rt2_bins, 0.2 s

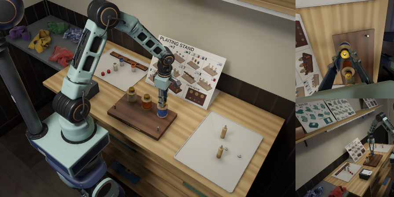R 454 -138 131, 0 1 -100, -99 -17 0, 28. Base. Camera -352 -660 1103, 56 43 -71, 60 -80 -1

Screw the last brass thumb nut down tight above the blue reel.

0 128 128 129 128 130 39 210 128 128 128
